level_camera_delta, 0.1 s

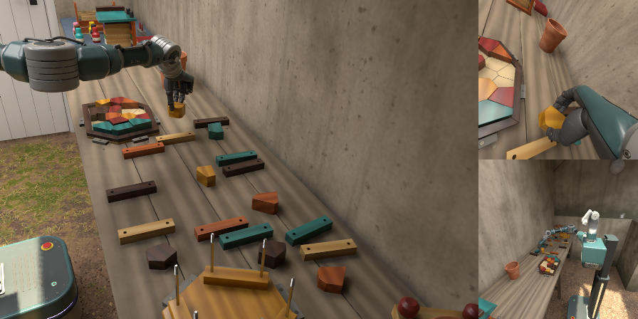R -176 513 1160, 1 100 0, 23 0 97, 37, tips 16 17 125, 24 70 125, 6 69 125, -10 43 56, -22 41 51. Base. Camera 625, 3 52 85, 100 -5 0

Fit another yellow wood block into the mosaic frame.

R470501513500468501485t501511499i499494499m500496499r500499500l500500500 B500500500
